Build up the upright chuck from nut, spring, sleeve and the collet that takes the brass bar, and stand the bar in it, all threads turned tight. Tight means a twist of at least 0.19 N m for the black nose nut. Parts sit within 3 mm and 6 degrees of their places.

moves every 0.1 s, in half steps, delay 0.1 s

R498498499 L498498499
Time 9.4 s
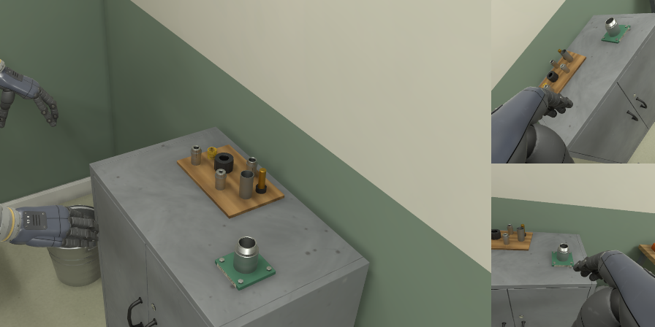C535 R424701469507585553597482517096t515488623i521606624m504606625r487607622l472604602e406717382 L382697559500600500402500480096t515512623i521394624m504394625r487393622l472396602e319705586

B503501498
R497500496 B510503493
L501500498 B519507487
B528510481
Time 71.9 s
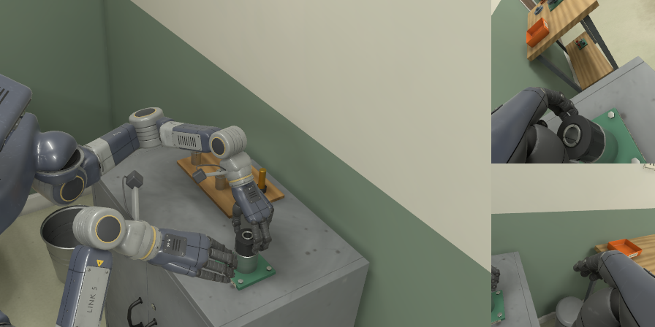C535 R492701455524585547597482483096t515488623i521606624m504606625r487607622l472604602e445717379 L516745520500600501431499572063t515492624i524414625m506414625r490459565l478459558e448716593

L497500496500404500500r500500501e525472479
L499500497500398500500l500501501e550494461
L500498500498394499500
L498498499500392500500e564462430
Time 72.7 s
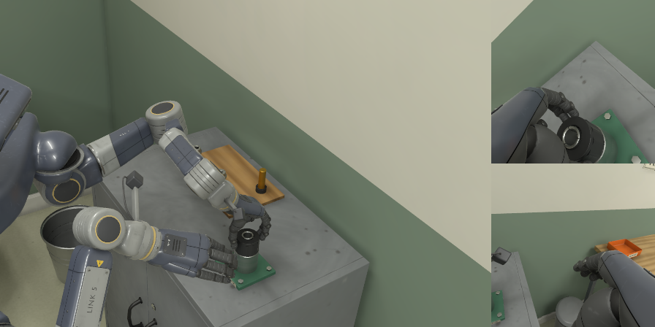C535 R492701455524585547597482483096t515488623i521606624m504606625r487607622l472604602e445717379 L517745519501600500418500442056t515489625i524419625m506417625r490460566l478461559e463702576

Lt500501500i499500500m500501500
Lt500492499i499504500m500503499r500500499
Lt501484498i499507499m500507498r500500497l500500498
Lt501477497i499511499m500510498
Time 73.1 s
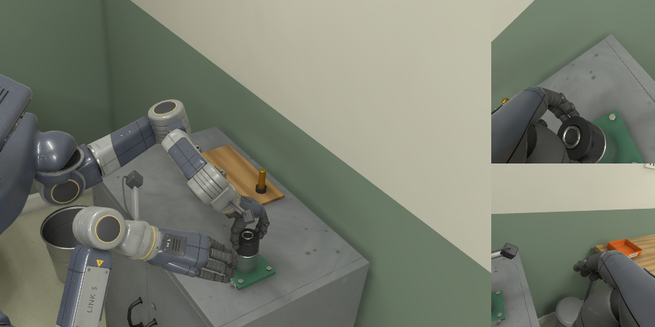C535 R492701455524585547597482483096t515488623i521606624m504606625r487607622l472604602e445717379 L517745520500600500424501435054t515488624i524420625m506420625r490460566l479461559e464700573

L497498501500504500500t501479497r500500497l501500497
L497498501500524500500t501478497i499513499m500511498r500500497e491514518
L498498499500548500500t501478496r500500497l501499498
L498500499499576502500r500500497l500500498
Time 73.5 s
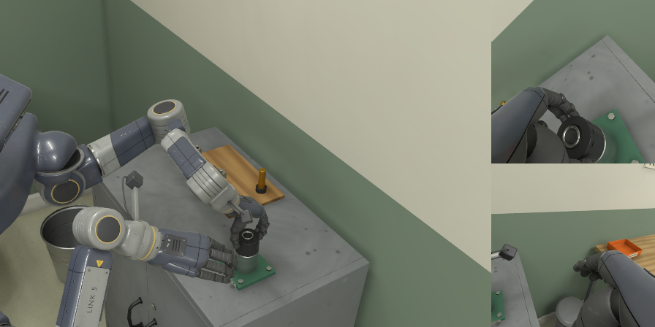C535 R492701455524585547597482483096t515488623i521606624m504606625r487607622l472604602e445717379 L516745519500600501420500440051t515486624i524421625m506421625r490460563l479461556e463701575

L497500501499598502500i499512498r500500497l500500498
L497500501498604499500
L497500501498602499500t501479496r500499497l500499498
L497500501500600500500
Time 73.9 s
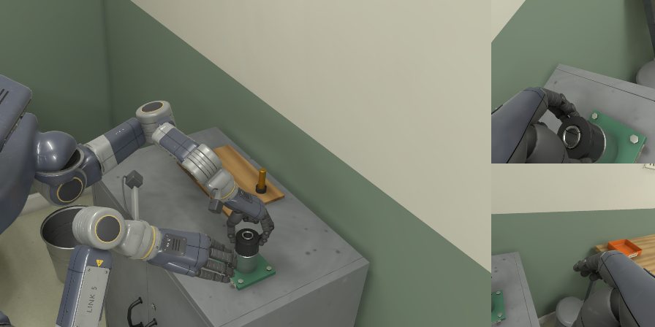C535 R492701455524585547597482483096t515488623i521606624m504606625r487607622l472604602e445717379 L516745519500600500400500502050t515486624i524421625m507421625r490460559l479461554e453710588

L498500499500600500500
L498500499500600500500r499499499l500499499e506542494
L497500501500600500500
L497500501500602500500
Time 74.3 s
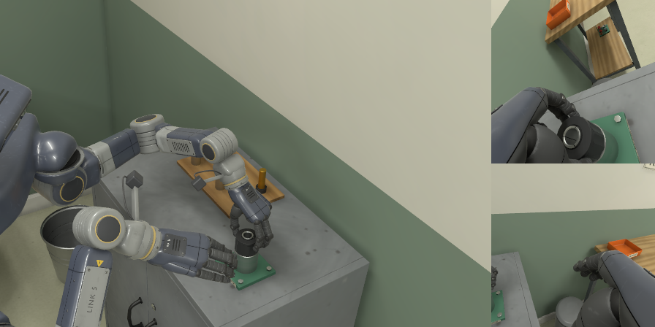C535 R492701455524585547597482483096t515488623i521606624m504606625r487607622l472604602e445717379 L517745519500600500428500569050t516487624i524421625m507421625r490459557l479459552e449722591

L497500501500606500500i499511499m499510498r500499499l500499499e553506451
L497500501502610501500t500480497e561478442
L497500501503612499500r500499499
L498498499501600498500e561470424
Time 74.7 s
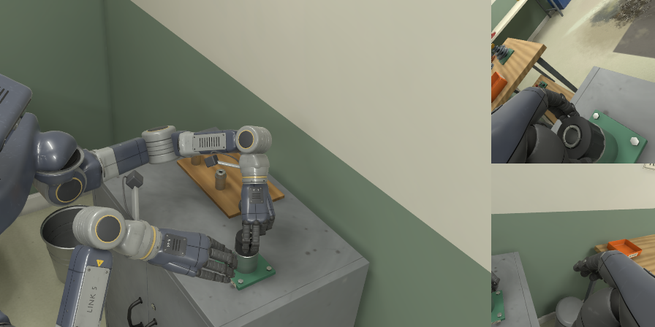C535 R492701455524585547597482483096t515488623i521606624m504606625r487607622l472604602e445717379 L516746519500600500498500600050t516486624i524421626m506421625r490458556l478458551e459723582

L498498499500578500500
L497498501500552500500t500489499i500506499m500505499e531472455
L497498501501526498500t500499500i500501500m500501500
Lt500501500i500498500m500498500
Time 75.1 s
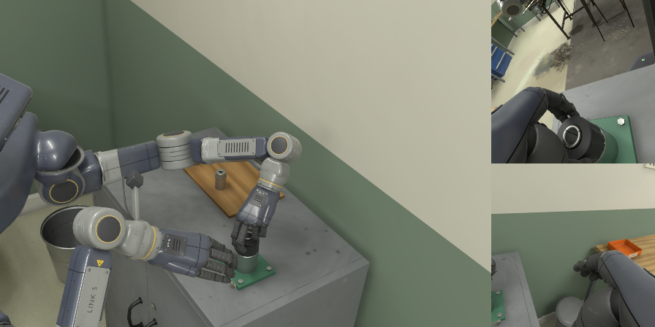C535 R492701455524585547597482483096t515488623i521606624m504606625r487607622l472604602e445717379 L516746519499600499554501584051t515487624i524421626m506421625r490457556l478458551e469718570

Lt500502500i500497500m500497500
Lt500503500i500496500m500496500
Lt500507500i500493500m500493500r500501502l500501501
L498500499r500501504l501502503
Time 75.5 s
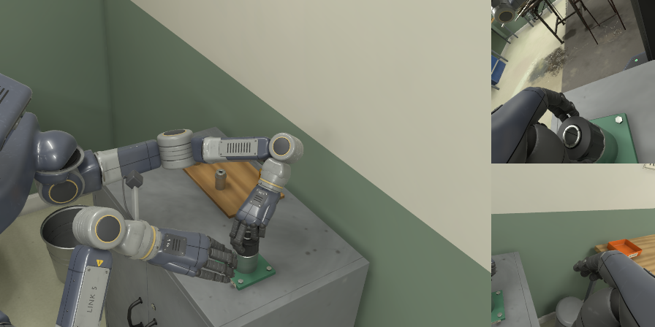C535 R492701455524585547597482483096t515488623i521606624m504606625r487607622l472604602e445717379 L516745520500600500557500582058t516490624i524417626m506417625r490457556l478458551e469717569

Ll501502506
Lt500501500r500501506l500501504
L496500498
Lm501500500r500501505l500500502
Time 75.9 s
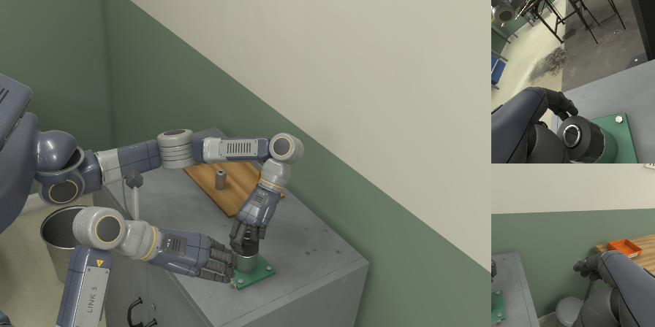C535 R492701455524585547597482483096t515488623i521606624m504606625r487607622l472604602e445717379 L517746519500600500557500582068t515495624i524412626m506412625r490459562l478460556e469717569

Lr500500502
Lr500500502
Ll500500502
Lt500497500i500502500m500503500l501501502
L498488499t500488500i500511500m500512500
L497474501m500512500e503476495
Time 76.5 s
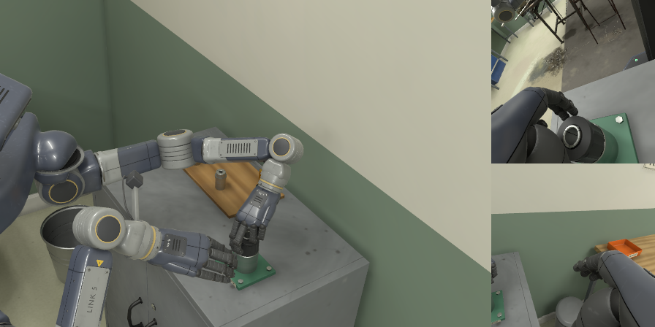C535 R492701455524585547597482483096t515488623i521606624m504606625r487607622l472604602e445717379 L516746519500600500557500582067t515494624i524412626m507412625r490460566l478461559e469717569

L496450503500496500500t499489500i500511500m500512500e498452499
L497430510499490497500t500499500i499501500m500501500e494452503
L501426532497482494500t500493499i499504499m500505498r500500499l500500499e483462518
L505440555496472491500t501492499i499505499m500505499r500500497l500500498e471476537
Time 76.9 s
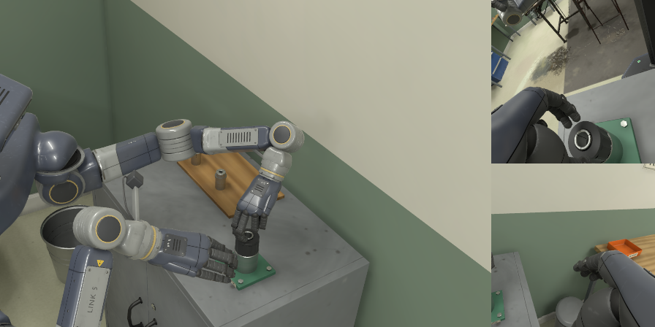C535 R492701455524585547597482483096t515488623i521606624m504606625r487607622l472604602e445717379 L517736520501600500554500584044t515483625i524424626m507425626r490460566l479461560e468709569

L508458574494466490500t500499500i500503500m500503500r500500501l500499500e462486550
L507476585494464490500t500497500i501504500m500503500r500500501l500500501e456496556
L507490592495464488500t500496500i500502500l500500501e451504558
L509500593498464487500t500499500i500502500m500502500
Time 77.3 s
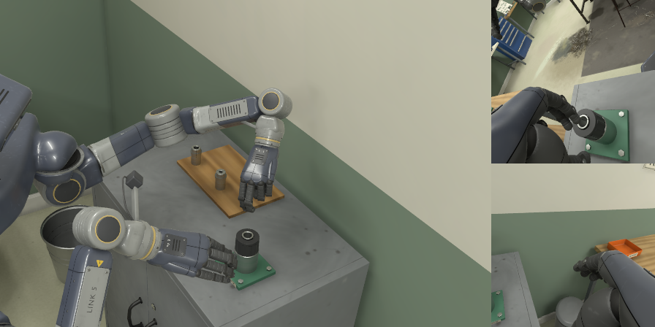C535 R492701455524585547597482483096t515488623i521606624m504606625r487607622l472604602e445717379 L519726535508600497533500594037t515480624i523427625m507428625r490460566l479461559e460706580

L508508591499464488500t500496500i500502500m500502500
L509512589499464488500t500489498i500507499m499506499r500500497l501500498
L509514589499466488500t500497500i500501500m500501500r499500500l501500500e451514537
L509514589500466487500t499503500i500499500m500498500r500500501l500500501e454506535
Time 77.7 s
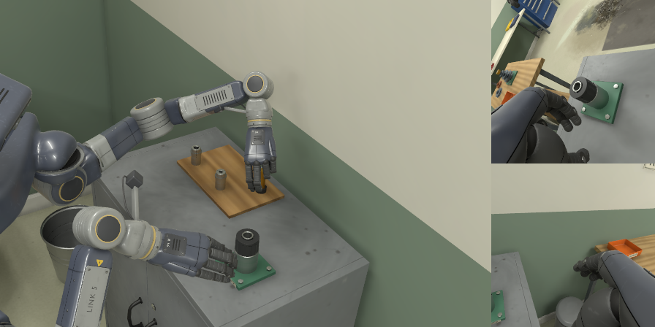C535 R492701456524585547597482483096t515488623i521606624m504606625r487607622l472604602e445717379 L522728555518598499506500600028t516474624i524431625m506431625r490460565l479461559e450709591

L508514588502464488500
L508518586502464488500m500498501
L508522586502464488500
L509522584504464488500
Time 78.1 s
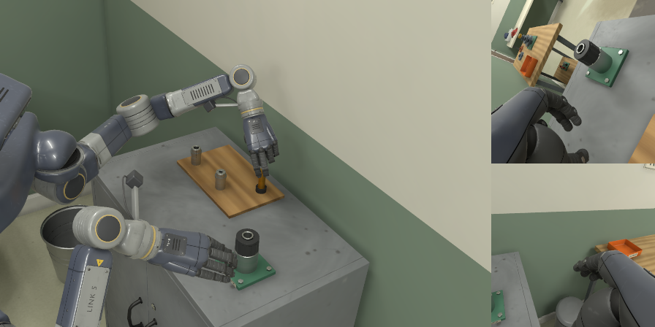C535 R492701456524585547597482483096t515488623i521606624m504606625r487607622l472604602e445717379 L524731575526596505480500598032t515476624i524430625m506429625r490460566l478461560e440712598

L509526577506468489500
L506532565505474491500
L503530540503484495500
L500524518
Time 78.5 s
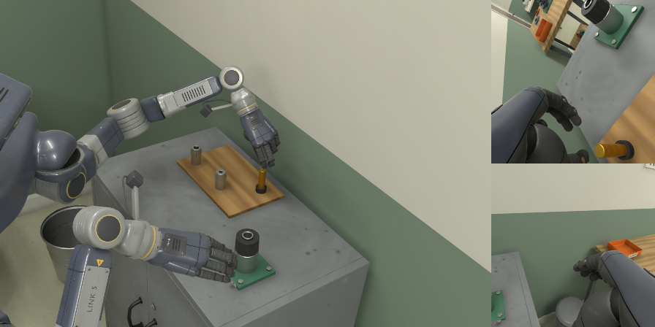C535 R492701456524585547597482483096t515488623i521606624m504606625r487607622l472604602e445717379 L527738593531594515457500590032t515477624i524430625m506429626r490460566l478461560e433717601

L498514504501498498500
hold
hold
hold
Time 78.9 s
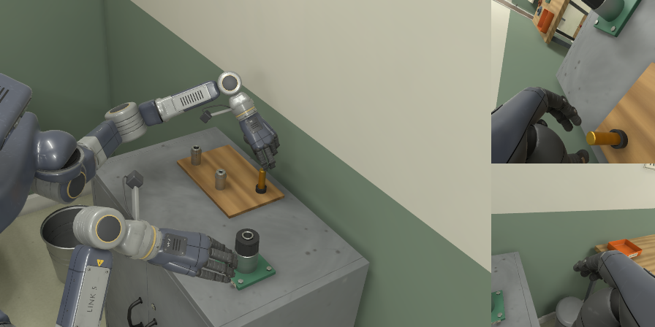C535 R492701456524585547597482483096t515488623i521606624m504606625r487607622l472604602e445717379 L527742595532593516454500589032t515477624i524430625m506429626r490460566l478461560e431720602

hold
hold
L497496496
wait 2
L498496499
hold
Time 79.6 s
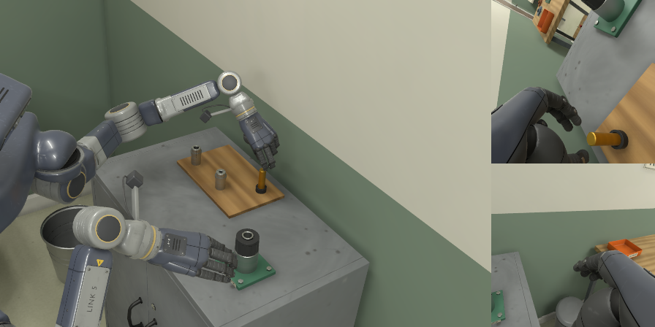C535 R492701456524585547597482483096t515488623i521606624m504606625r487607622l472604602e445717379 L527741595532593516454500589032t515477624i524430625m506429626r490460566l478461560e431720602

hold
L497508496
L497520496
L498532499
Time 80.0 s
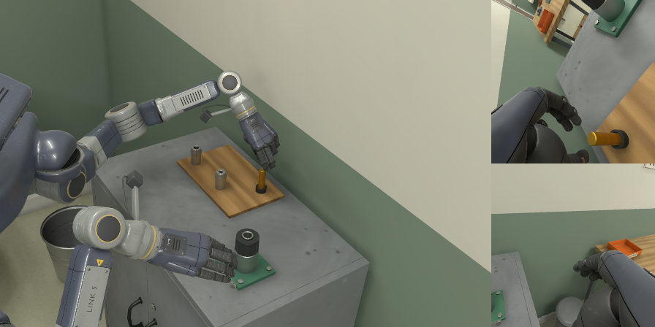C535 R492701456524585547597482483096t515488623i521606624m504606625r487607622l472604602e445717379 L527742595532593516454500589032t515477624i524430625m506429626r490460566l478461560e432720602

L498538499t500497500i500502500m500504499e495514502
L496532498t500496500i500504500m500506499e495512502
L496520498t500496500m500505500
Lt500496500i500504500m500504500
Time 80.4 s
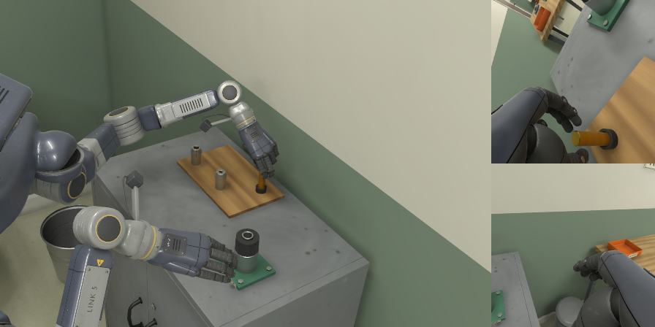C535 R492701456524585547597482483096t515488623i521606624m504606625r487607622l472604602e445717379 L527749595532593516454500589028t515475624i524432625m506433625r490460566l478461560e430723602

Li500504500m500504500
L498498499t500497500i500504500m500505500
Lt500497500i500504500m500504500
Lt500497500i500504500m500504500
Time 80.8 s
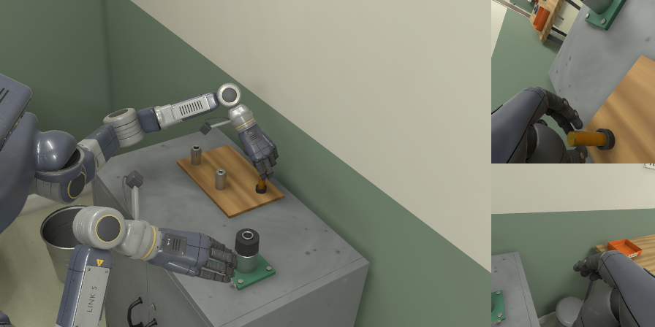C535 R492701456524585547597482483096t515488623i521606624m504606625r487607622l472604602e445717379 L527751595532593516454500589019t515471624i524437625m506438625r490460566l478461560e430724602

Lt500497500i500504500m500505500
Lt501500500i500499500m500501500
Lt501494498i499502499m500502498r500500499l501500499
Lt501487496i499505498m500505497r500500497l501500497
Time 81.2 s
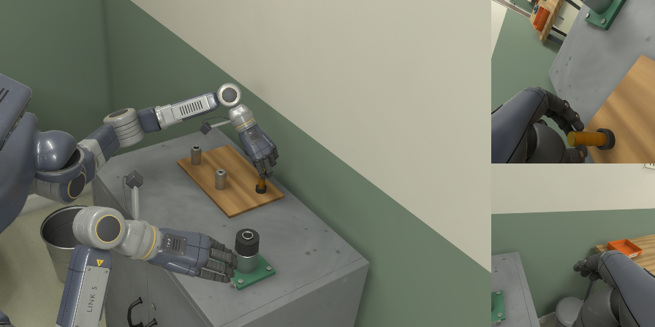C535 R492701456524585547597482483096t515488623i521606624m504606625r487607622l472604602e445717379 L527751595532593516454500589016t515470624i524439625m506441626r490460566l478461560e430724602

Lt501483494i499508497m499507496
Lr500500497l501500497
Lt501485496m499508497r500500497l501500497e513520493
Lr500500497e520536488
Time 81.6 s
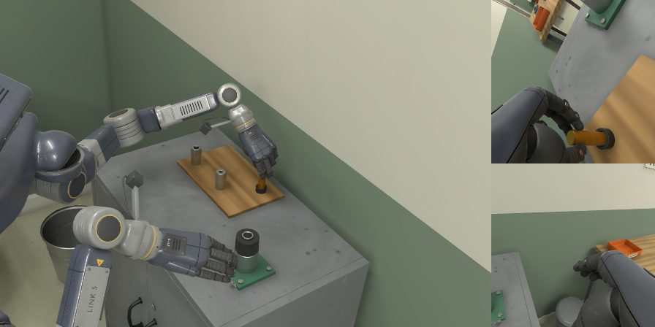C535 R492701456524585547597482483096t515488623i521606624m504606625r487607622l472604602e445717379 L527751595532593516454500589012t515467623i524439625m506441625r490460563l479461557e430724602

Lr500500497l500500498e521536486
Lm500507497r500500497l500500498e521530486
L497488496e518520487
L497478496r500499497l500499498e515502492
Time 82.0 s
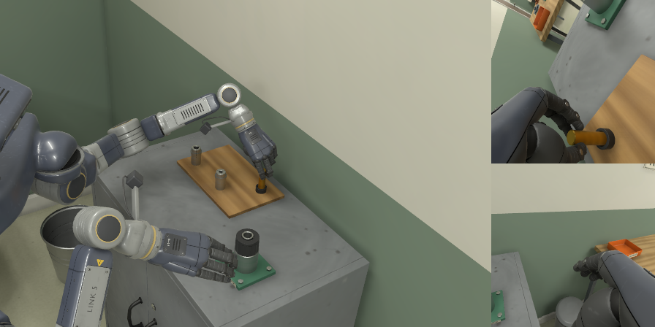C535 R492701456524585547597482483096t515488623i521606624m504606625r487607622l472604602e445717379 L527751595532593516454500589012t515467624i524439625m506441625r490460560l479461554e433732599

L496460495e513484498
L496446491502498501500
L493438467500492500500
L489434440500486500500r499499499l500499499
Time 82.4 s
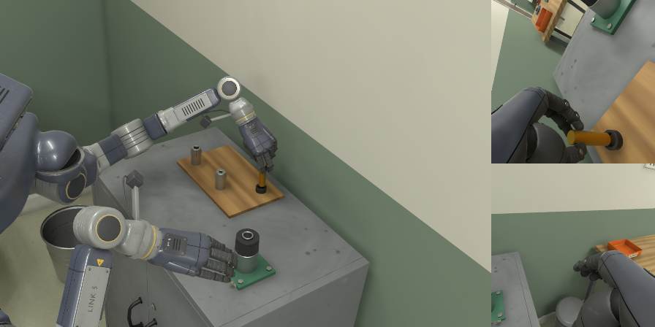C535 R492701456524585547597482483096t515488623i521606624m504606625r487607622l472604602e445717379 L527744595531594516454500589012t515467624i524440625m506441625r491459557l479460552e436730599

L485442417500482500500
L485452401499478502500e502486501
L484462394499478502500r500498499l500499500e507480499
L484468394499478502500e514478496
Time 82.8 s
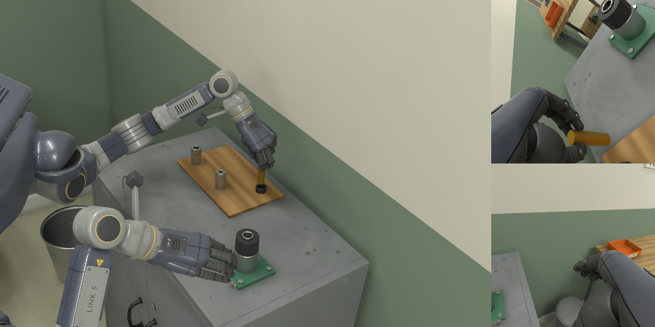C535 R492701456524585547597482483096t515488623i521606624m504606625r487607622l472604602e445717379 L525732578528594520443500582012t515467624i524440625m506441625r490458556l478459551e436727599

L482474393497480501500e524480490
L483476391498480499500e527474487
L483478391498478499500
L481478390497478501500
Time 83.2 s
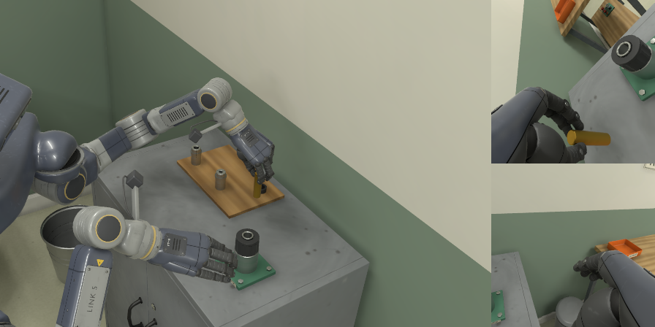C535 R492701456524585547597482483096t515488623i521606624m504606625r487607622l472604602e445717379 L522726556525594524431500572012t515467624i524440625m506441625r490457556l478458551e440721598

L481478390499478502500
L483480391499480502500e554448458
L485484401497482501500e549450456
L485490417498484499500
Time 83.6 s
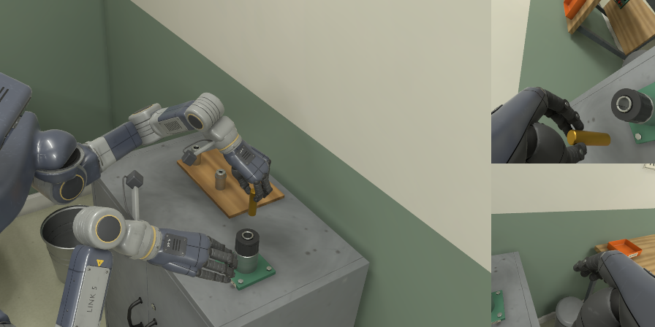C535 R492701455524585547597482483096t515488623i521606624m504606625r487607622l472604602e445717379 L518722532520594527420500560012t515467624i524440625m506441625r490457556l478458551e451712590

L489496444498490499500
L494504469
L497504489t500486495
L496502498500500500500
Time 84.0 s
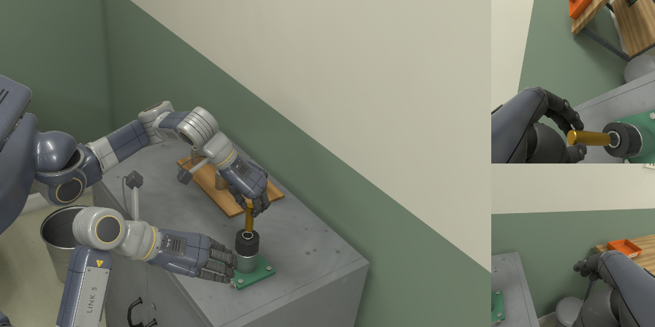C535 R492701455524585547597482483096t515488623i521606624m504606625r487607622l472604602e445717379 L516722519518594528416500554012t515467624i524440625m506441625r490457556l478458551e457707584

hold
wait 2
L498496499
L498500499
L496506498
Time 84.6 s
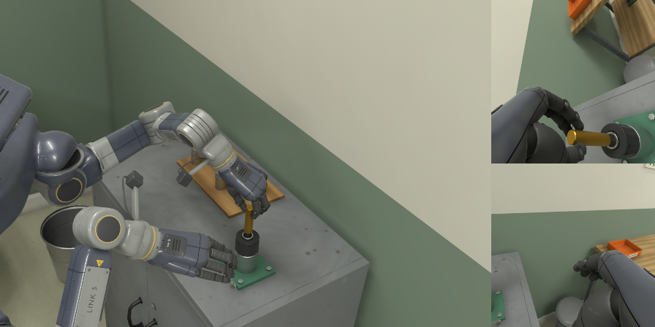C535 R492701455524585547597482483096t515488623i521606624m504606625r487607622l472604602e445717379 L516722519518594528416500554012t515467624i524440625m506441625r490457556l478458551e457707584

L496512498
L497516501
L497520501
L497524501
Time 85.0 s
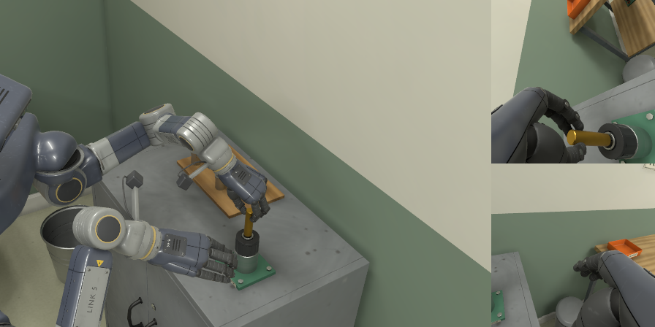C535 R492701455524585547597482483096t515488623i521606624m504606625r487607622l472604602e445717379 L516725519518594528416500554012t515467624i524440625m506441625r490457556l478458551e457709584

L497526501
L497524501e494508506
L496518500e494504506
L496510500e500506500
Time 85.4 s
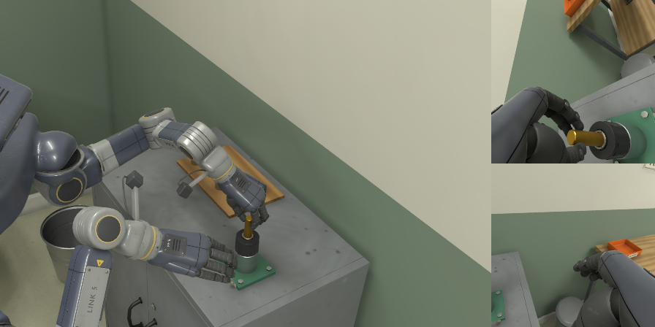C535 R492701455524585547597482483096t515488623i521606624m504606625r487607622l472604602e445717379 L516731519518594528416500554012t515467624i524440625m506441625r490457556l478458551e456712585

L497506501t500491498i499504499m500505498
Lt500499500i500501500m500501500
Lt500501500i500499500m500499500
Lt500502500i500497500m500497500
